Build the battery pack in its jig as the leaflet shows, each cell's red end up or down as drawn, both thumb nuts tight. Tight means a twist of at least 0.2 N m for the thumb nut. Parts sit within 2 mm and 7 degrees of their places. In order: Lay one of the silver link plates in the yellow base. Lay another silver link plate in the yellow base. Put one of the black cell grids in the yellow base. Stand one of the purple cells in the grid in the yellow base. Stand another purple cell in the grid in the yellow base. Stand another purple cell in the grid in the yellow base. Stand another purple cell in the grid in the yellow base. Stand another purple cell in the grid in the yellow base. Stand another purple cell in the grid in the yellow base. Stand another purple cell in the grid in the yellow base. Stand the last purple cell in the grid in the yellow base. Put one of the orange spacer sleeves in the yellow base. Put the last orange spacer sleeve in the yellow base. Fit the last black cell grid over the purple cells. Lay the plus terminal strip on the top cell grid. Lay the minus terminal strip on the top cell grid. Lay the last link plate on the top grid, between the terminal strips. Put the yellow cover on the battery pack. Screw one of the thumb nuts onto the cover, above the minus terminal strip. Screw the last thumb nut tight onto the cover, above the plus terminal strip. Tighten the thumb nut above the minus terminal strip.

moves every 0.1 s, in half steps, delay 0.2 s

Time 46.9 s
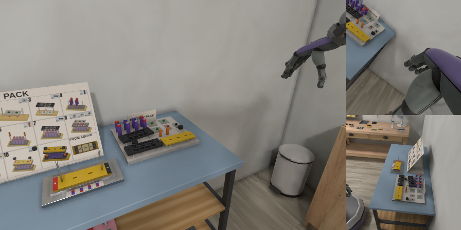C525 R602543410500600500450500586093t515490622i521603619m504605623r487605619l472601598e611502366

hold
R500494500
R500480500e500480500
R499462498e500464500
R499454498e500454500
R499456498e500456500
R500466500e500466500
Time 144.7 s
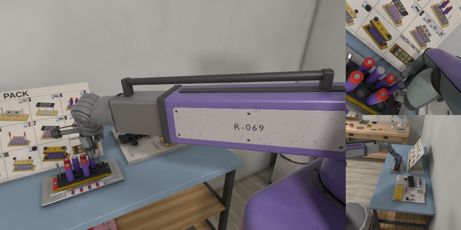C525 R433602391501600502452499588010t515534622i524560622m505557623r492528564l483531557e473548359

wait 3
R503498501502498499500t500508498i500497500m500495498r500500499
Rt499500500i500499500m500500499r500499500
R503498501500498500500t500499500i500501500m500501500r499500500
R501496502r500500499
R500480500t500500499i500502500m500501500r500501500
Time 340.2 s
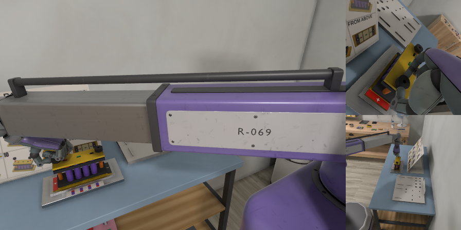C525 R414599375500600500584500555006t519529604i518566605m507533570r493528565l483531557e418546352

R505498502500394500500t499494501i499506500m500500504r500500502l500500502
R506496503501386502500t499496500m500501510r499500503l500500506
R505496502501386502500i499503500m500501511r499502509l500499507
R504498503501386502500t499500499m500502510r499502508l499501506
R502498504501384502500m499503508r499501505l500501504
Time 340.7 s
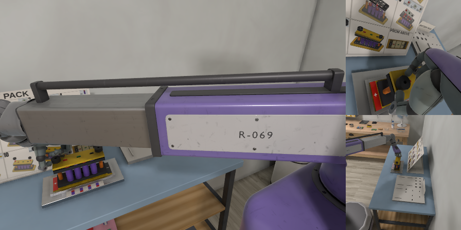C525 R415599376501600499502501600014t518524604i517572605m507533580r492529571l483530563e439546344

R502498504499384503500t499500500r499501505l500502507
R502496504499384503500
R500496504499386503500r500501503l500501502
R500496504497388504500l500501502
R500496504497390504500
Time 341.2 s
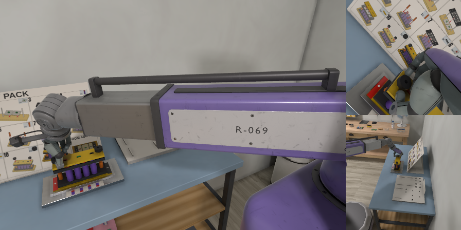C525 R414599376502600500421502562015t517524604i517572606m506536586r491531578l482532569e461546355

R500496504497390504500m500501501
R497496504497386504500l500500501
R496496502497384504500
R497496499496386502500
R498496501496384502500
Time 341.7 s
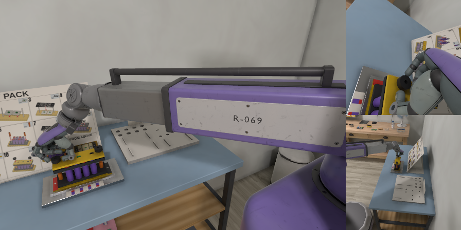C525 R413599377501600501409501458016t517524604i517572606m506536586r491531579l482532570e461546377

R497496499496386500500
R500496500497386499500
R501498497497386499500
R502498499497416499500
R502496499497460499500
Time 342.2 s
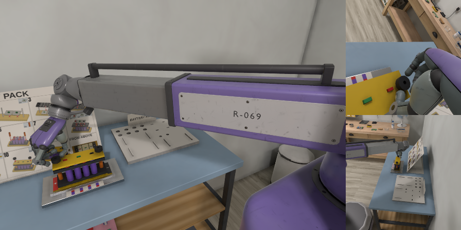C525 R413599376499600501477501403016t517524604i517572606m506537586r491531579l482532570e438546392

R504496498499490498500
R502496499
Rt500501500i500499500
Rt501504500i501495500
R503498501500502500500t501505500
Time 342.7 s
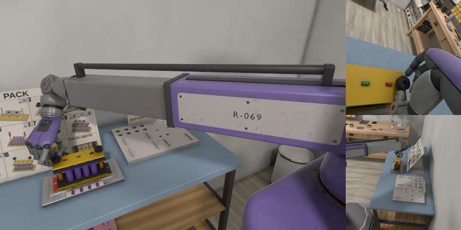C525 R413599376500600500495500400016t517524604i517572606m506537586r491531579l482532570e433546393

Ri501495499
R502498499500502500500i500495499
R502498499500502500500t500502500i501495499
R502498499500504500500i500498500
R503498501500532500500t500503498i501495498m500499499r500500498
